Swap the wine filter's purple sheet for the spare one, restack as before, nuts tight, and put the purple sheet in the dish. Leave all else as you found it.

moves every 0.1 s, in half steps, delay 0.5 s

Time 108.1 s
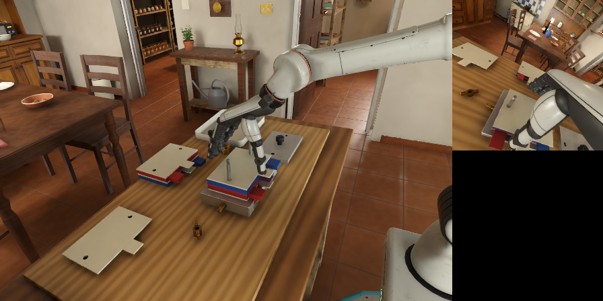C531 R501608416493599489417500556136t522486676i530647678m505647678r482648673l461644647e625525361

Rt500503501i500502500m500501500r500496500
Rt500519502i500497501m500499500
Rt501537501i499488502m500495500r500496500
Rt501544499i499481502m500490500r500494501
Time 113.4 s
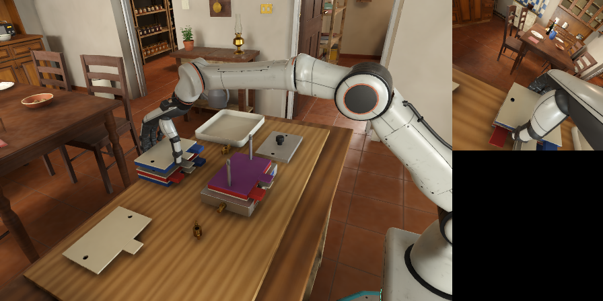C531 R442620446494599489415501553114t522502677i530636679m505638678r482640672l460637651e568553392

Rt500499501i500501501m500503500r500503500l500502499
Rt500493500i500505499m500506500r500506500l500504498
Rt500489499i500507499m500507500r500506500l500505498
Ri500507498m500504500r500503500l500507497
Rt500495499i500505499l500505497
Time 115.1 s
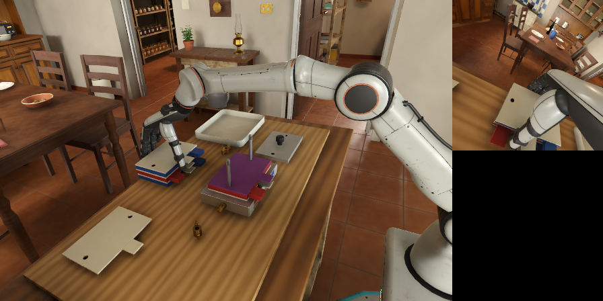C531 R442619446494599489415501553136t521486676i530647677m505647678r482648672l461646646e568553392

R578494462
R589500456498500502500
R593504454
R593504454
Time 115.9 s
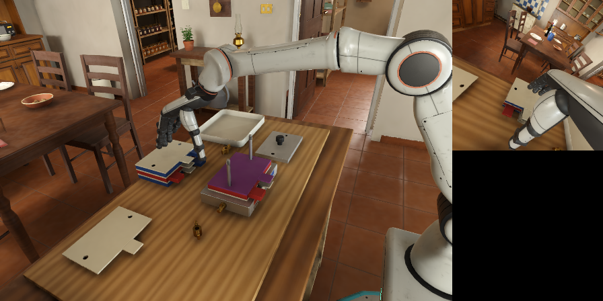C531 R465609435492599488415500553136t521486676i530647677m505647678r482648672l461646646e591534380

R587502455
R572502463496498497500
R552502473
R530502486
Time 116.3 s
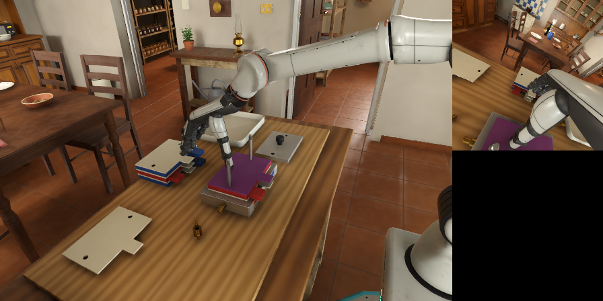C531 R484610424490599487416499554136t521486676i530647677m505647678r482648672l461646646e610527370

R511500495
hold
R500498500
hold
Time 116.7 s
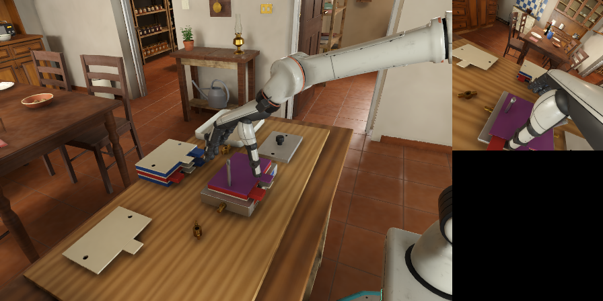C531 R499610417490598486416499554136t521486676i530647677m505647678r482648672l461646646e622525363

hold
hold
R500498502
hold
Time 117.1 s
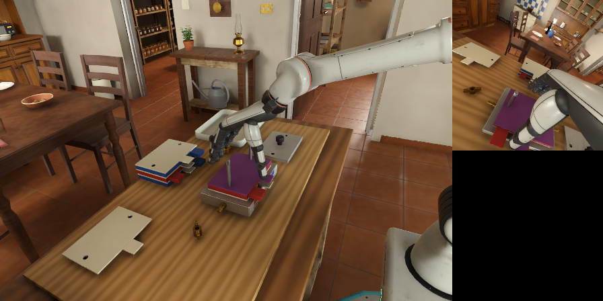C531 R501611415491598485415500553136t521486676i530647677m505647678r482648672l461646646e625525362

hold
hold
R502510500
R502520500
R502526500
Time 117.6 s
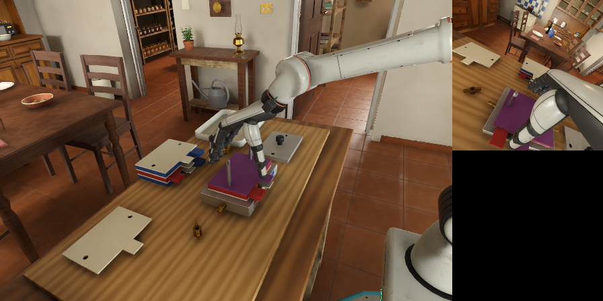C531 R501611416491599485415501553136t521486676i530647677m505647678r482648672l461646646e625525362

R502524500t500505501i500497501m501498500r500497500l500498501
R502522500t500511501i500492501m501492500r500491500l500494503
R502518500t500513501i500489501m500489500r500487500l500492504
R500510500t500510500i500490500m500488500r500488500l500495503
Rt500499500i500493499m500495500r500499500l500496502
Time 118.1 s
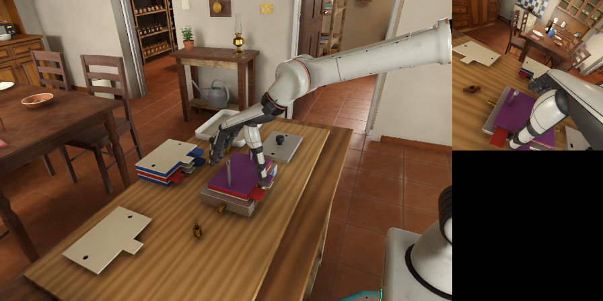C531 R501614416491599485415501553136t521486676i530647677m505647678r482648672l461646646e624525362

R502502498500502500500t500501500i500503499m500501500r500498501l500496502
R504500499t500509501i500502500m500501500
Rt500516501i500498501m500498500
Rt500517502i500493502m500495500
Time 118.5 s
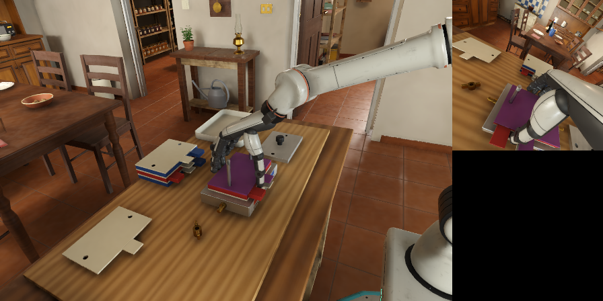C531 R501618416491599485415501553121t522497677i530638679m506640678r482639672l461641649e623525363

Rm500494500
Rt500516501i500492501m500493500l500499500
hold
R500488500
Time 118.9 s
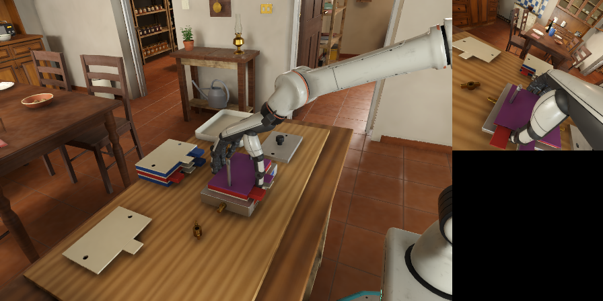C531 R501619416491599485416500554118t522498677i530637678m506638678r482639672l461635652e623525363

R500472500i499494501
R502456500
R502448500
R502444502
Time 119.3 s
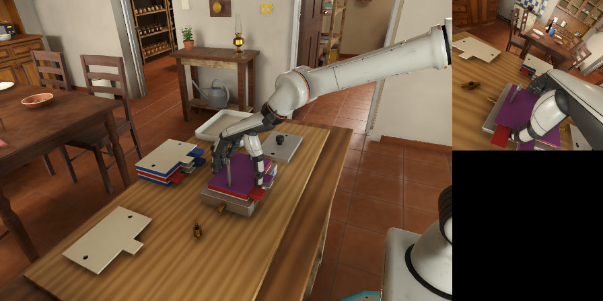C531 R501618416491599485416501553116t522500677i530635679m506638678r482639673l461634652e623525363

R502448502500500500500
R502458500
R502468500
R500484500
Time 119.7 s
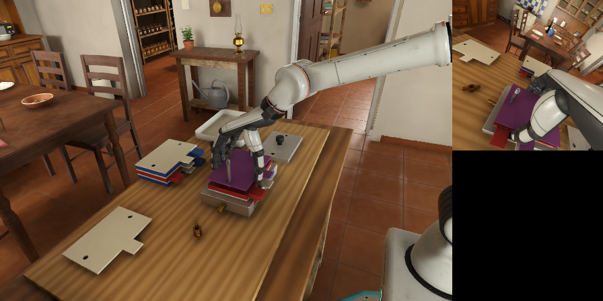C531 R501613416491599485416501554116t522500677i530636679m506638678r482639673l461634652e624525362

hold
hold
R502498500
R502494500
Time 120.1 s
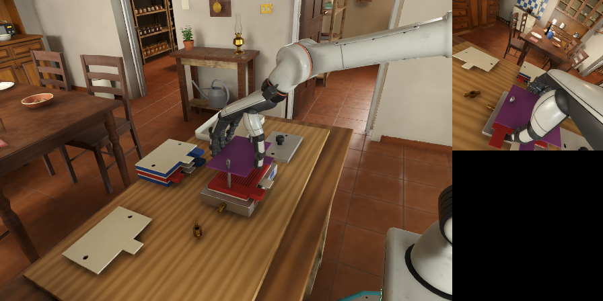C531 R501603416491599485416500554116t522500677i530636679m506637678r482639673l461634652e626525361

R502478500
R502460502
R500448514
R498450528
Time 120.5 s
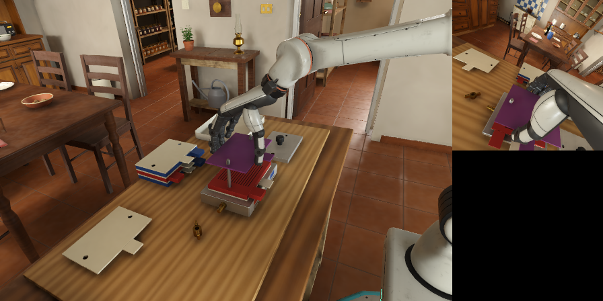C531 R501601416491599485415500553116t522499677i529636679m506637678r482639673l461634652e626525361

R497468554
R495488578
R495500598500500502500
R493504606
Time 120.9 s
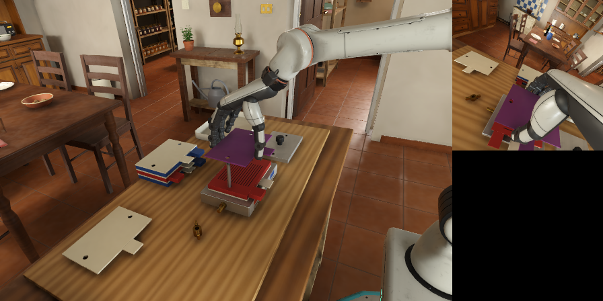C531 R501593417491599485416500554116t522500677i529636679m506637678r482639673l461634652e626525361

R495508610502500502500
R495514610
R494526604
R494536602504500503500
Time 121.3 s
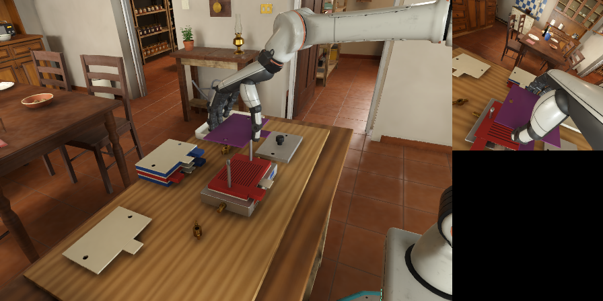C531 R500589433491598485415500553116t522500677i529636679m506637678r482639673l461634652e618526367

R495544598
R495546598
R495546598502502502500
R495546596
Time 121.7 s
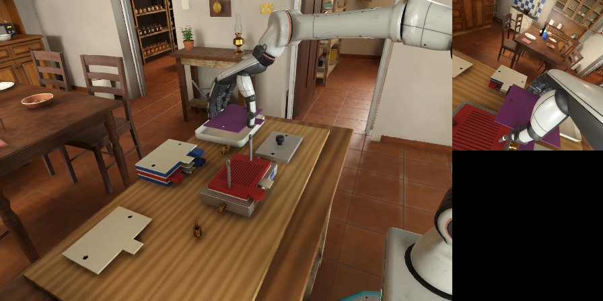C531 R498593457491598485415500553116t522500677i529636679m506637678r482639673l461634652e607529380

R495546596503500505500
R495546598
R495544594
R494542588
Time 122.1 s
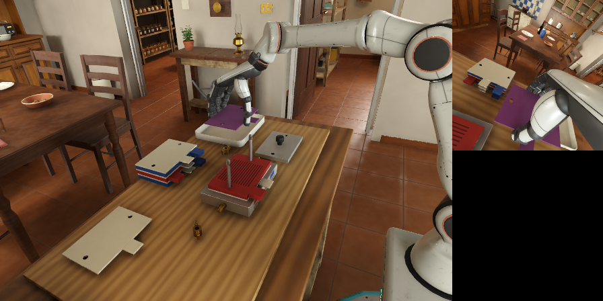C531 R497603479490598485415499552116t522500677i529636679m506637678r482639673l461634652e598536395

R495532568
R496520546
R497508520t498516501i501494501r501497500
hold
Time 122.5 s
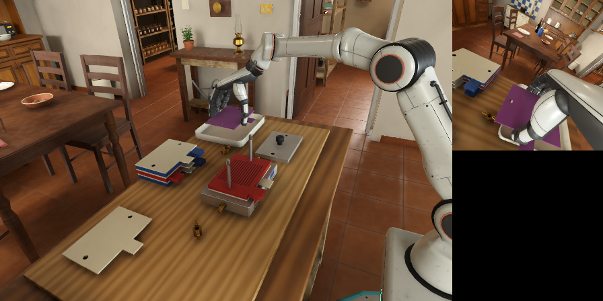C531 R495613501489598485415498552116t522500677i529636679m506637678r482639673l461634652e591549412

hold
hold
hold
R500496498502500500500
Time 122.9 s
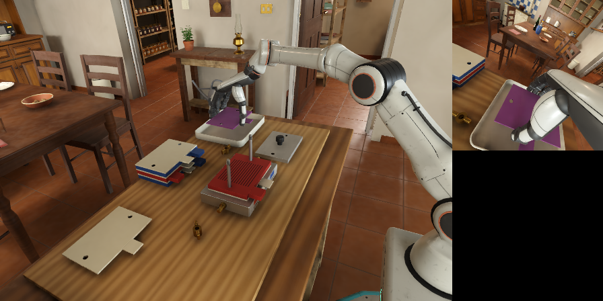C531 R494619512488598486415498552116t522500677i529636679m505637678r482639673l461634652e588558420

R500502498
R501514496
R501526496
R500528498502500500500
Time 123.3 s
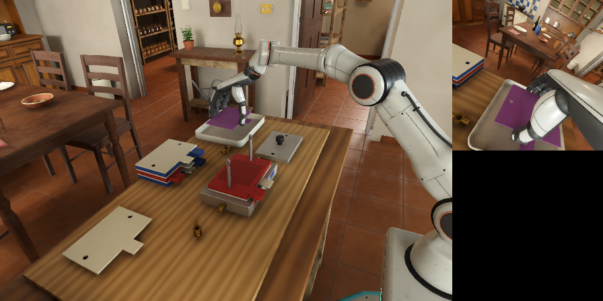C531 R494619512488598486415497552116t521500677i530636679m506637678r482639672l461634652e588559420

R502526498
R502522498
R502516498t500508501i500497500m500497500r500498500
R500508498t501500500i500499500m500499500r500500501
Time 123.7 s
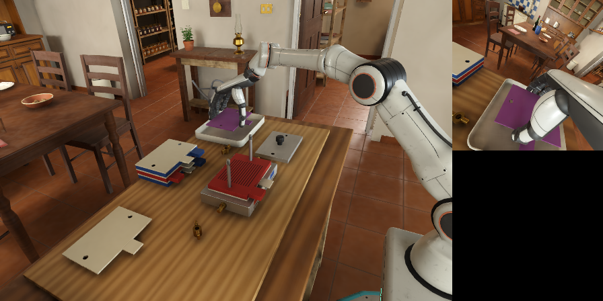C531 R494621512488598487415497552116t521500677i530636679m506637678r482639672l461634652e588558420

Rt500499500i500501500m500501500r500501500l500501500
Rt500499500i500502500m500502500r500502500l500502499
Rt499499500i500503500m500503500r500503500l500502499
Rt500498500i500503500m500503500r500503500l500503499
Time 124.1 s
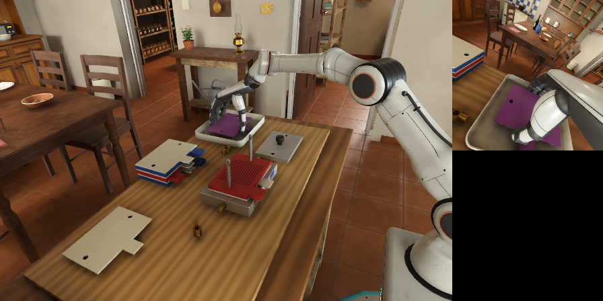C531 R494628512488598488415496552116t521499677i530636679m506638678r482639672l461634652e588558420

Rt500492500i500506500m500505500r500505500l500506498
Rt500493500i500504500r500503500l500505498
Rr500501500l500506497
R503498496t500499500
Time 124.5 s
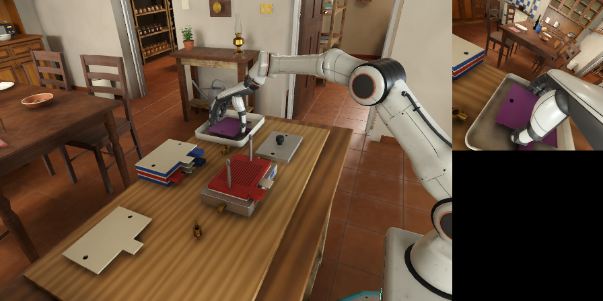C531 R494628512488598488415496552120t522497677i530638678m506639678r482641672l461635652e588558420

hold
Ri499501500l499500500
Rl500499500
hold
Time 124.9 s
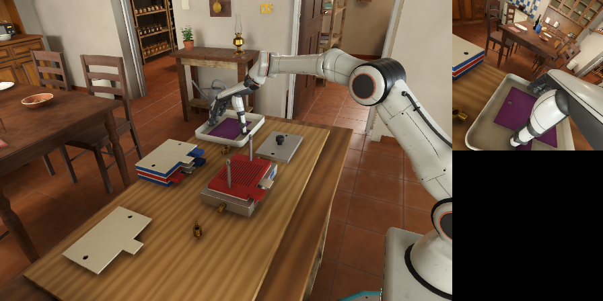C531 R494628512488599488415496552133t521489677i530644678m506644678r482646673l461640649e588558420

R501494496
R501478496
R501458496
R499442494
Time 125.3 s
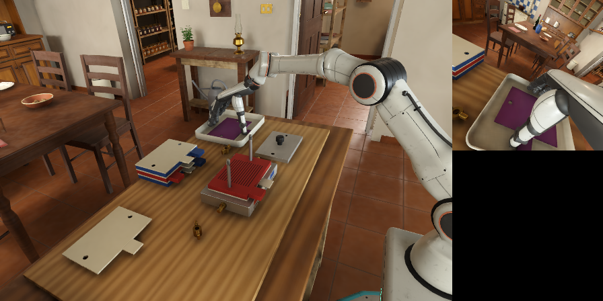C531 R494628512488599488415496552134t521489677i530645678m506644678r482645673l460644648e588558420

R494436485t500497499i500503499m500503500r500503500l500502499
R485452466
R473470446
R462488426
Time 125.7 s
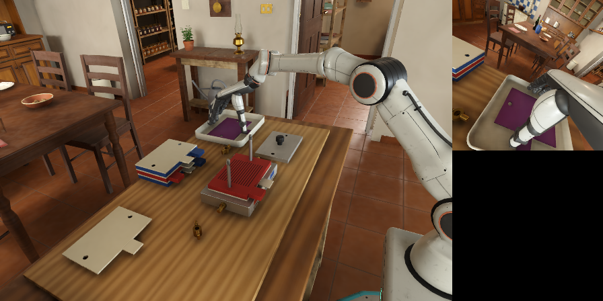C531 R494624512488599488415496552134t521489677i529644678m506644678r482645673l461643647e588557419

R454494411
R453496405
R453496405
R451496404500500498500
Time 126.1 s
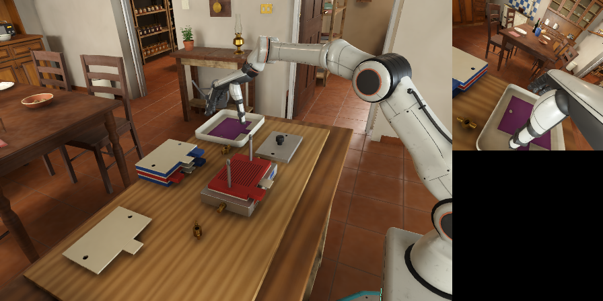C531 R491614505488599488415496553136t521486676i529646678m505647678r482648673l461645646e588553415

R452498407
R452498409
R452496407
R452498407
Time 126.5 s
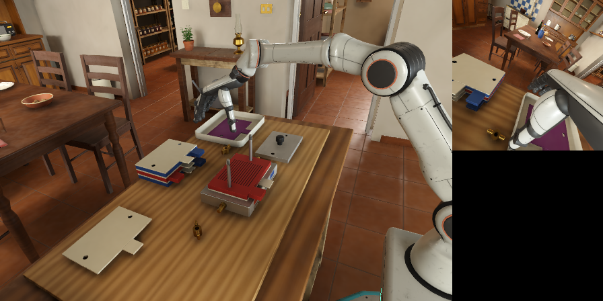C531 R480613485488599488415496553136t521486676i529646678m505647678r482648673l461645646e587545403

R454498409502500500500
R454498409
R453496405
R452498407
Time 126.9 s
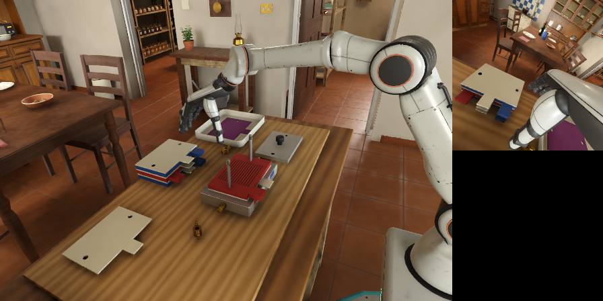C531 R469613464489599488415497553136t521486676i529646678m505647678r482648673l461645646e586541394

R452498409
R452496407
R452498407500498500500
R452500407
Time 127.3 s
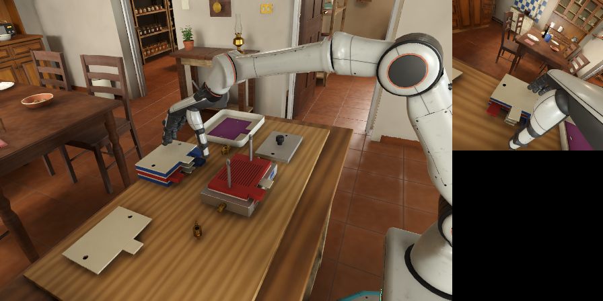C531 R458613444489599489415496553136t521486676i529646678m505647678r482648673l461645646e584539386

R454502409500500500500
R454506409
R454512409
R454516411
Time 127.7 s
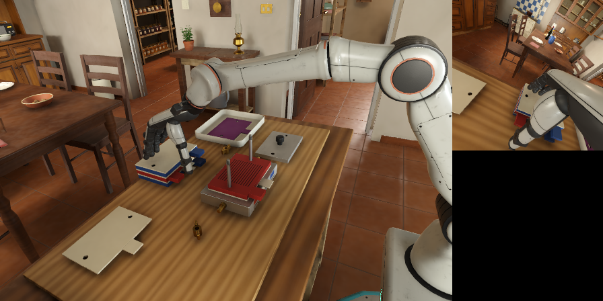C531 R447613424489599489415497553136t521486676i529646678m505647678r482648673l461645646e580539379

R454516409
R456518411
R454518411502498500500
R455516415
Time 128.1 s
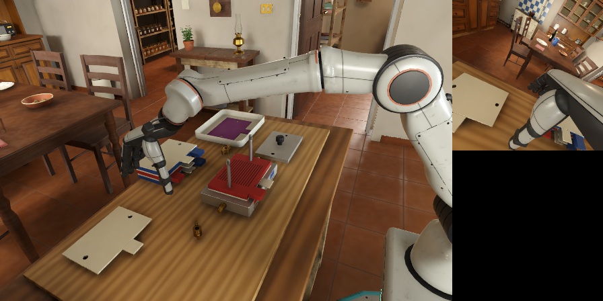C531 R437614406490599490415497553136t521486676i529646678m505647678r482648673l461645646e575541375

R459516418500500502500
R470512437
R481506461
R492500483
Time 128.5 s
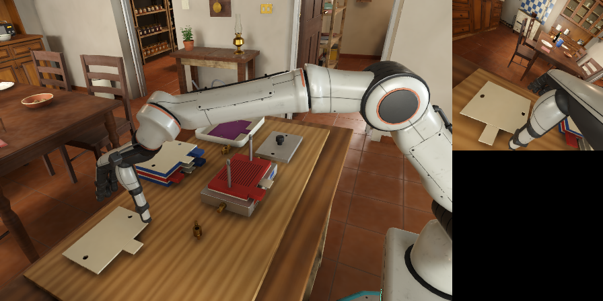C531 R427619386490599490415497553136t521486676i529646678m505647678r482648673l461645646e567547369

hold
hold
hold
hold
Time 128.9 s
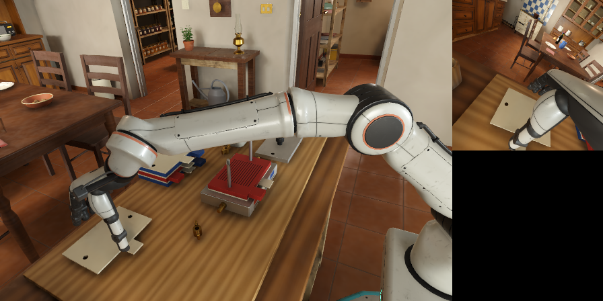C531 R418622369490599491415496553136t521486676i529646678m505647678r482648673l461645646e558555362

hold
R504498503
R503496505
R503496505
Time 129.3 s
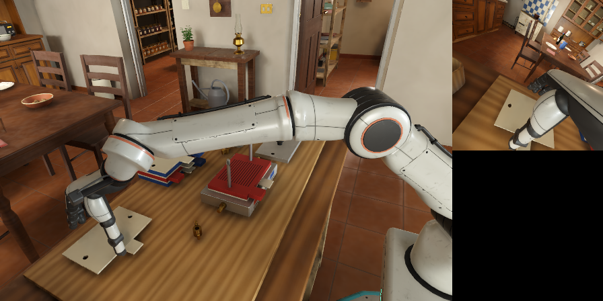C531 R417623368490599491415496553136t521486676i529646678m505647678r482648673l461645646e558555361

hold
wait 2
R504506501
R506516501
R504522501
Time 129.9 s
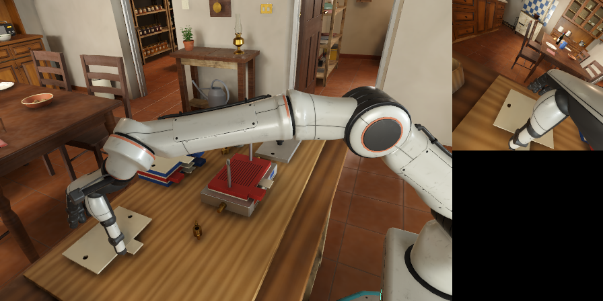C531 R417622369490599490415496553136t521486676i529646678m505647678r482648673l461645646e558555362

R504522503t500506501i500499500m500497500r500497500
R504520503t500512501i500493500m500492500r500491500l500496503
R504518501t500514501i500490500m500488500r500488500l500493504
R502510500t500506500m500488500r500488500
Rt500500499m500495500r501500500l500495503
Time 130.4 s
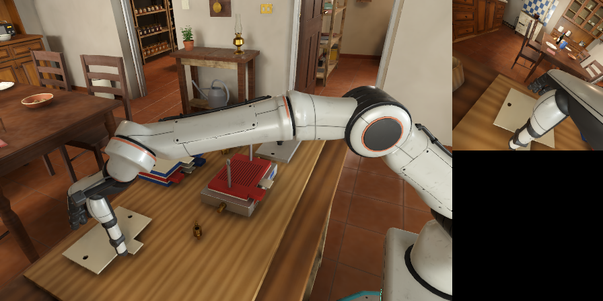C531 R418624369490599490415496553136t521486676i529646678m505647678r482648673l461645646e558555362

Rt500509501m500500501r500498500l500496502
Rt500528502i500491502m500497500r500497501
Rt501542500i500483502m500492500r500494501
Rt500543499i500479503m500489500r500493501
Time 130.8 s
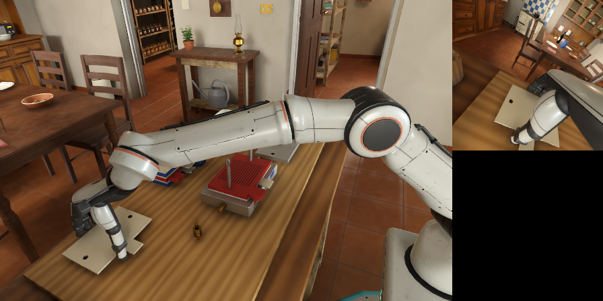C531 R418630369490599490415496553118t522498677i529636678m506638678r482639672l461640649e558555362

Rt500543498i500477502m501486500r501493501l500499501
hold
R502496500
R502478500
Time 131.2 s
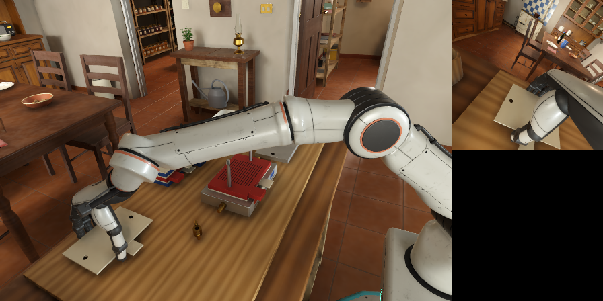C531 R418630369490599490415496553115t522500677i529636678m505638678r482638672l461635652e558555362

R504458501
R513442506500500500500
R526438514
R545440526
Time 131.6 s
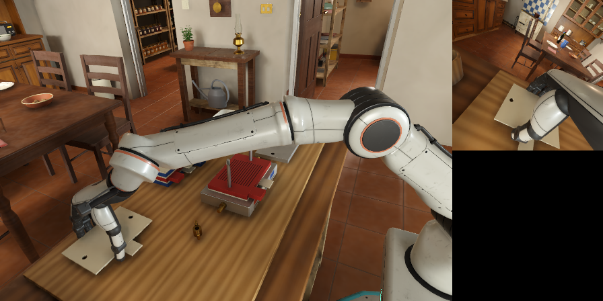C531 R418630369490599490415496553114t523501677i530636679m506637678r482638673l461634652e558555362

R564450535
R579452545t499543497
R586452548
R588454549
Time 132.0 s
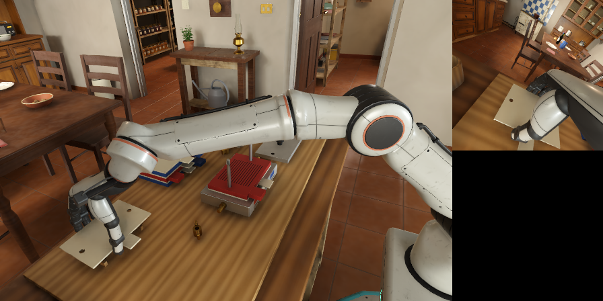C531 R419621370490599490415496553114t523501677i530636679m506637678r482638673l461634652e561552362

R588454549
R586454548
R588454550
R588454550
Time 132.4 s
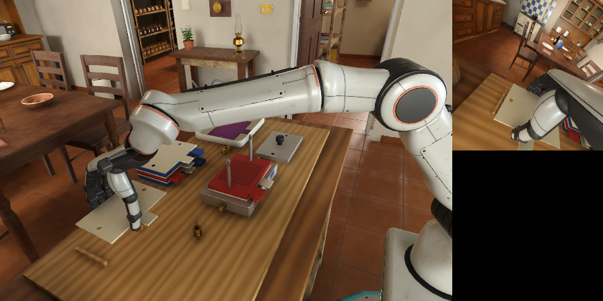C531 R433610378489599490415496553114t523501677i530636679m506637678r482638673l461634652e577539365

R588454550
R588458549t498542497
R590464549
R592472551
